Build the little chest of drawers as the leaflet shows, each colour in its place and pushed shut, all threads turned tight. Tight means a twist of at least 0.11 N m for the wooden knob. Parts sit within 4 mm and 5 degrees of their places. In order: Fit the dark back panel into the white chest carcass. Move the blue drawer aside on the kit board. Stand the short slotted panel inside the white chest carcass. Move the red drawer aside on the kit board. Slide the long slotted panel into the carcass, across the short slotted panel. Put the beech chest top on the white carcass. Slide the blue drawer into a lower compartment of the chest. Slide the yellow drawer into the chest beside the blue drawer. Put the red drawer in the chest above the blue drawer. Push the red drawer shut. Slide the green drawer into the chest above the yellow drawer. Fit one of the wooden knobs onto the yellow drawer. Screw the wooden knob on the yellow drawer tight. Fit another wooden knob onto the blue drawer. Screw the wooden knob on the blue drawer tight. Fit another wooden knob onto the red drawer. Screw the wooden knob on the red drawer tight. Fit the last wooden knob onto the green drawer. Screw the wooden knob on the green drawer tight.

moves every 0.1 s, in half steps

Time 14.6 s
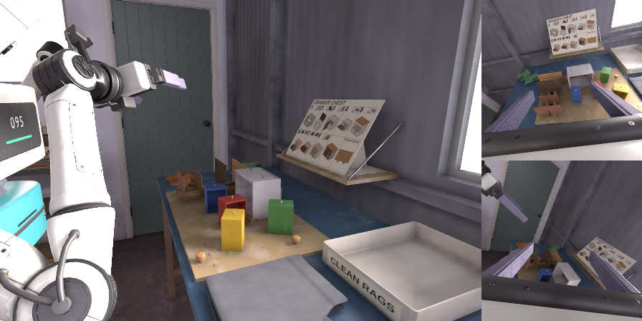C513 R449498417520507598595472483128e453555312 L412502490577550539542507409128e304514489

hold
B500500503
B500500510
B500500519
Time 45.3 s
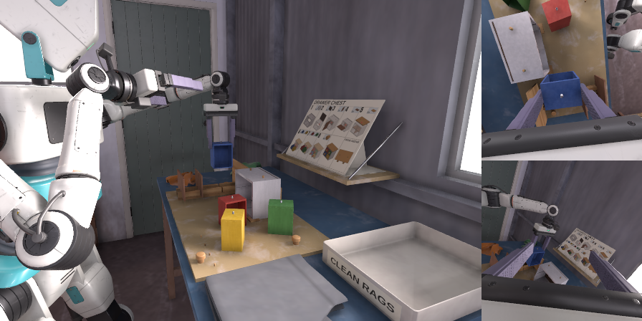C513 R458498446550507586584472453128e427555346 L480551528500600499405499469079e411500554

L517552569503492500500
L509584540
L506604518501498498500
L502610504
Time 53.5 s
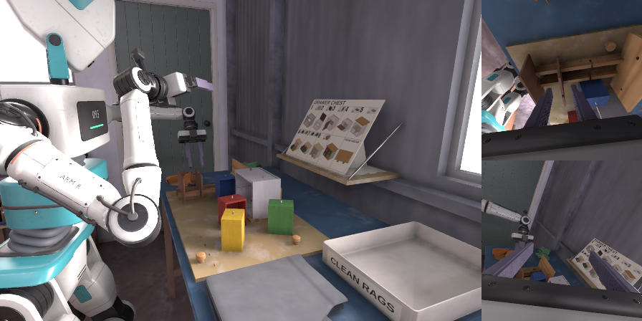C513 R461498468531507595592472472128e451555363 L448578557518587454594500535042e363515569

L506544477
L507542478
L508540481
L508536481
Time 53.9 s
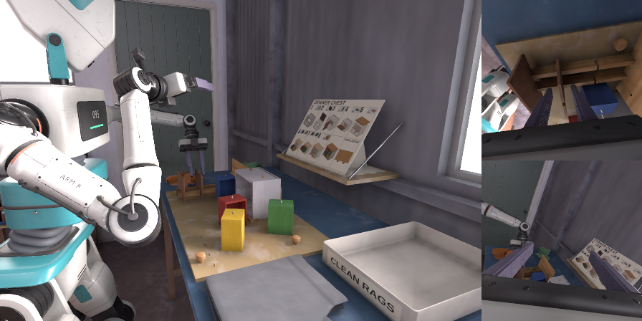C513 R461498468531507595592472472128e452555363 L450589551518587454594500535042e365516569

L505524487
L502512494500500500460
L500506497500500500460
L501502498498500499460
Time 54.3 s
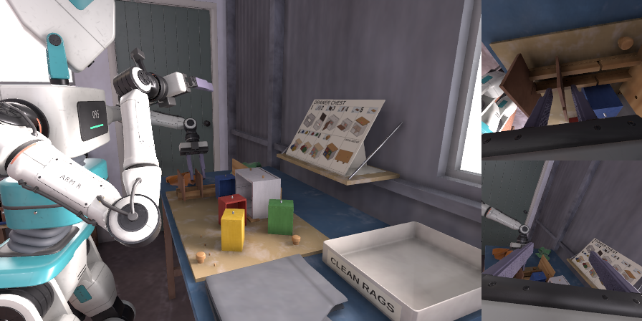C513 R461498468531507595592472472128e452555363 L450592549518587454594500535042e366517569

L501502498
hold
L500500500500500500474
hold
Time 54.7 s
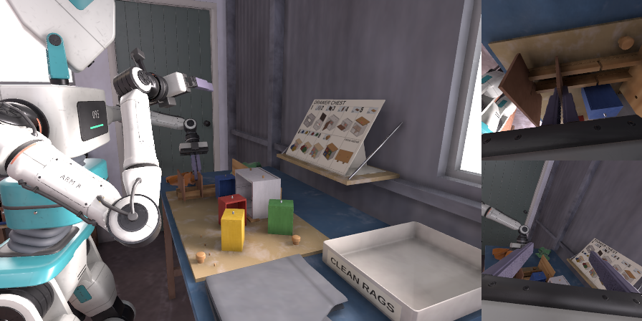C513 R461498468531507595592472472128e452555363 L451592549518586453594500535005e366517569

hold
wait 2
L500492500
L500484500
L500470500
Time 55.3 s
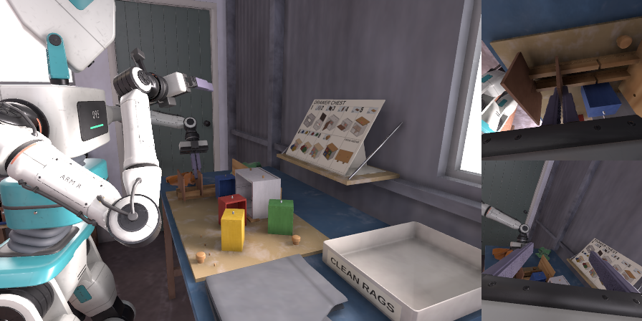C513 R461498468531507595592472472128e452555363 L451589549518586453594500535005e366517569

L501458496
L504454482505504494500
L509458466511510486500
L514472440519518476500
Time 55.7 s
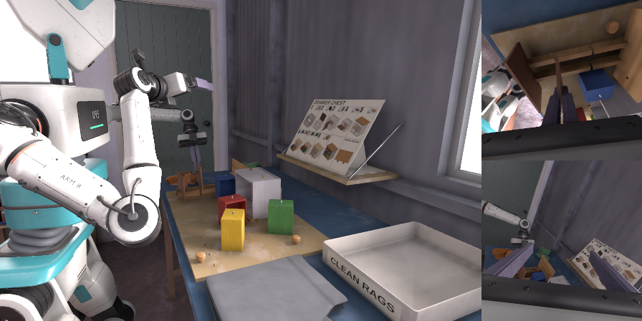C513 R461498468531507595592472472128e452555363 L452580544523588458595490530005e363516569

L521484418523526467500
L524494404528530464500
L526498399532530462500
L527500394535532462500
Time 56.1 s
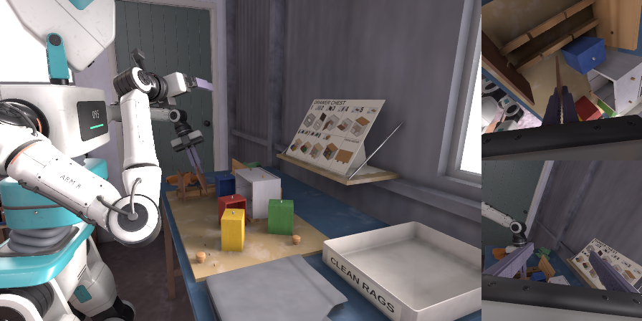C513 R461498468531507595592472472128e451555363 L457579526537588471593464507005e361515569

L526500396537532466500
L527500401540532468500e581506500
L529500408543532468500
L531502428546530470500
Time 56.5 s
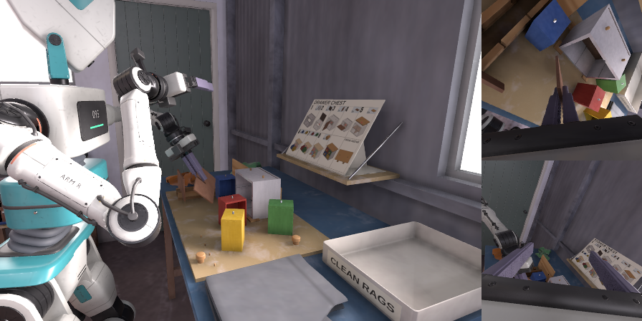C513 R461498468531507595592472472128e452555363 L463579504553584487578445470005e378517569

L531508448547528473500
L535512472548526474500
L534516489551526477500
L535518497554524479500e576520461
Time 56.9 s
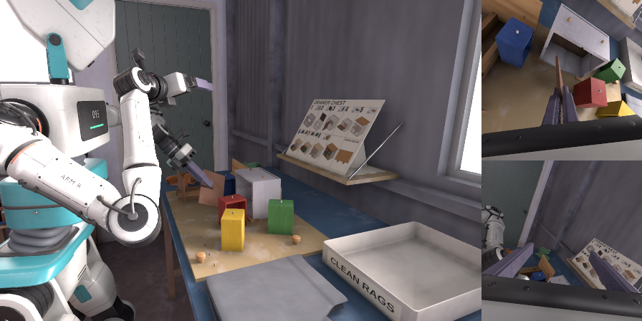C513 R461498468531507595592472472128e452555363 L471583496569572507556453432005e398522563

L537518498555522482500e576518455
L537516498557520486500e576518448
L534516499557518489500e570520446
L534516499551514490500e561518448
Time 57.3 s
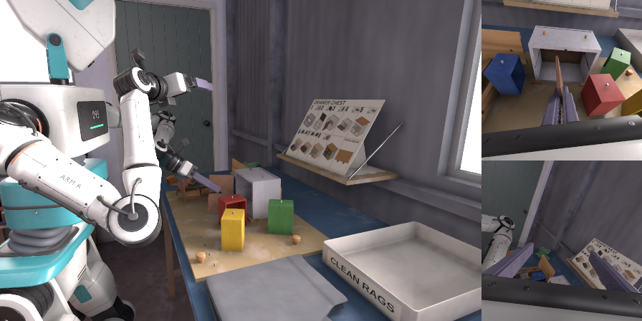C513 R461498468531507595592472472128e452555363 L478586495577560522542479412005e415526552

L534516502542512492500e546508457
L532512505528508497500e528504471
L528510507517504498500
L519508505
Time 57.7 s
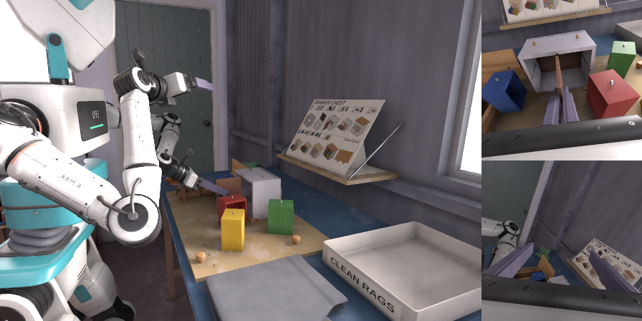C513 R461498468531507595592472472128e452555363 L486589496581550531536500407005e422528545

L510504503
L503502502
L502500501
hold
hold
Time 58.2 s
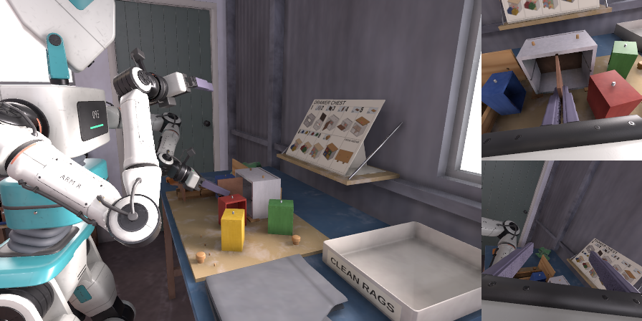C513 R461498468531507595592472472128e452555363 L487590497581550531536500407005e422528545

hold
L503500502
L506498502
L508498503
L510500503
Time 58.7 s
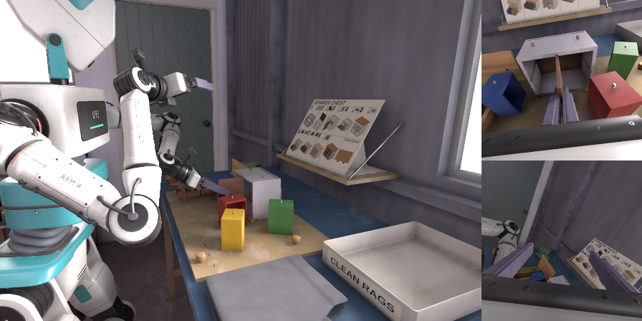C513 R461498468531507595592472472128e452555363 L488589497581550531535500407005e422528545

L510500503
L509498502
L508498503
L508500503
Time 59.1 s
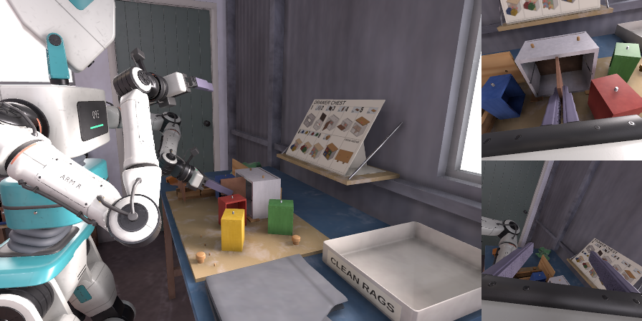C513 R461498468531507595592472472128e452555363 L490589498581550531536500407005e422527546

hold
hold
hold
L510500503
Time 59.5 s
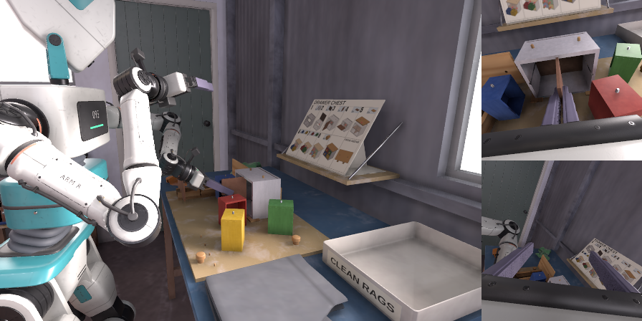C513 R461498468531507595592472472128e452555363 L491589498581550531536500407005e422527546

L521500509
L537498514
L551498519
L557500522
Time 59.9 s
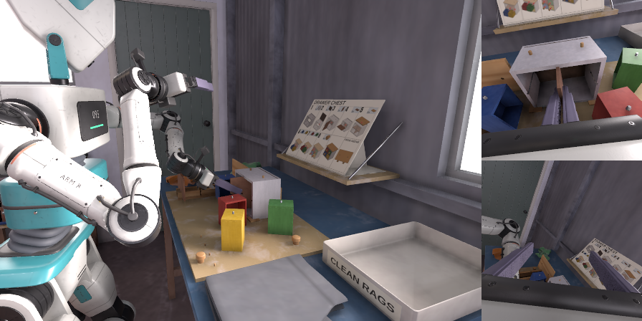C513 R461498468531507595592472472128e452555363 L500589502581550531536500407005e422526546

L557500522
L551498519
L542498515e509490492
L527498508501500498500
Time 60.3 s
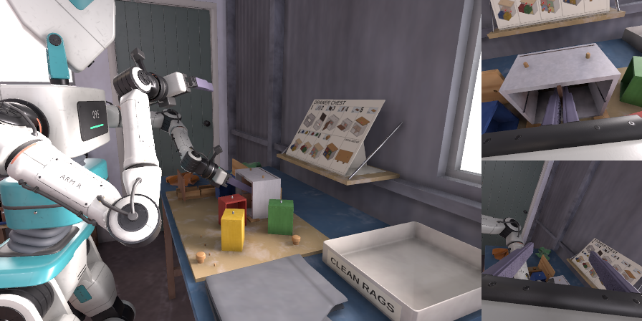C513 R461498468531507595592472472128e452555363 L510589506581550531536500407005e423524545

L512500504500500500521
L504500501
hold
hold
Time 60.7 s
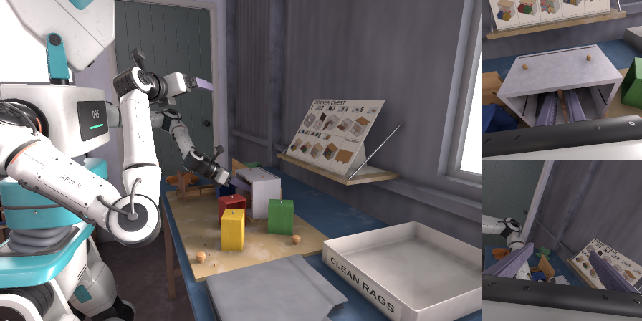C513 R461498468531507595592472472128e451555363 L511589506581550531536500407019e423524545

hold
hold
hold
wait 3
R502500484 L491500498
